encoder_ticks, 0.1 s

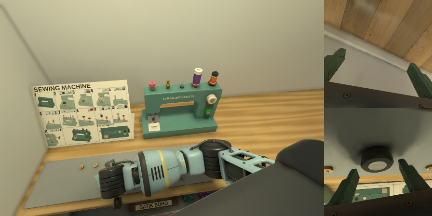R joints 66 8 -83 97 13 -86 76, 457 55 810, 57 8 -82, -15 99 0, 71. L joints 3 7 0 33 2 -15 90, 46 355 372, 3 12 -99, -100 1 -3, 110. Torso joints 466. Base. Head -22 43. Camera 152 -31 1389, 68 -27 -68, -38 -93 0
2796,2135,1099,3146,2201,1074,2917,71,2080,2132,2050,2420,2067,1875,3072,110,466,0,0,2048,1797,2538

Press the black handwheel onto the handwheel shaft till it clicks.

2790,2134,1092,3129,2193,1093,2921,71,2080,2132,2050,2420,2068,1876,3072,110,466,0,0,2048,1797,2538
